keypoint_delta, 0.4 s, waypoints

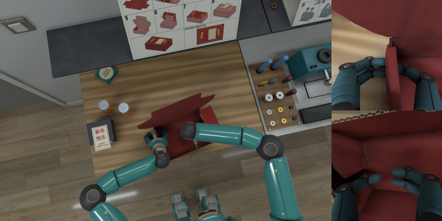R 136 1152 103, 19 98 7, -91 20 -35, 20, tips 0 -19 129, 12 18 131, -12 18 130. L -56 1176 101, -15 81 56, 96 -3 29, 6, tips 0 15 129, 12 -10 127, -12 -8 128. Base. Camera 1193, 0 98 18, 100 0 0

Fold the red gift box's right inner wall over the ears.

R519477509496502497505500500t500501499i500500500m500500500 L503510499485497502498496505t500484489i500509495m500510494
